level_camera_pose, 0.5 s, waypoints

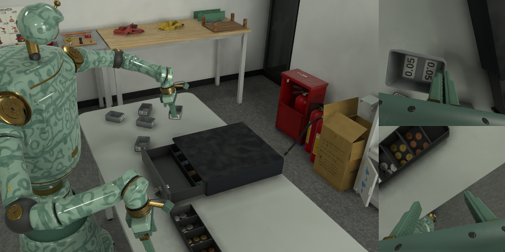R -110 826 736, 21 98 1, 5 0 -100, 80. L -72 833 1506, 20 98 -2, -10 0 -100, 2. Base. Camera 1713, 0 51 86, 100 0 0
R473707434521598501505500400080 L482708627520598498490500400002 B500500500

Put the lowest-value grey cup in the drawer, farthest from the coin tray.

L470708593515598487436500423000
